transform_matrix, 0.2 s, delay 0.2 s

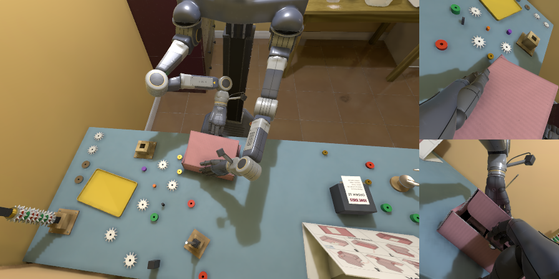R 422 7 837, 33 -1 -94, 94 6 33, 80, tips 15 0 124, 21 94 126, 4 96 125, -12 95 122, -28 95 107. L 546 16 856, -79 -31 -52, -60 57 56, 30, tips 56 -104 74, 27 -144 97, 4 -153 102, -18 -145 97, -40 -122 86. Base. Camera 893 115 1641, -46 -16 -87, -24 97 -6
right matrix: -0.053 0.942 0.331 0.422 0.998 0.060 -0.013 0.007 -0.032 0.329 -0.944 0.837; gripper: 0.080; thumb: 0.015 0.000 0.124; index: 0.021 0.094 0.126; middle: 0.004 0.096 0.125; ring: -0.012 0.095 0.122; little: -0.028 0.095 0.107
left matrix: -0.123 -0.595 -0.794 0.546 -0.758 0.573 -0.312 0.016 0.641 0.563 -0.522 0.856; gripper: 0.030; thumb: 0.056 -0.104 0.074; index: 0.027 -0.144 0.097; middle: 0.004 -0.153 0.102; ring: -0.018 -0.145 0.097; little: -0.040 -0.122 0.086
base: 0.000 0.000 0.000

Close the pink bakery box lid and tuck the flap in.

right matrix: -0.052 0.943 0.330 0.426 0.998 0.060 -0.013 0.004 -0.032 0.329 -0.944 0.837; gripper: 0.081; middle: 0.003 0.097 0.125; ring: -0.012 0.094 0.121; little: -0.027 0.095 0.106
left matrix: -0.231 -0.697 -0.679 0.541 -0.754 0.570 -0.328 0.015 0.615 0.436 -0.657 0.840; gripper: 0.027; index: 0.028 -0.139 0.102; ring: -0.018 -0.145 0.098; little: -0.040 -0.124 0.085
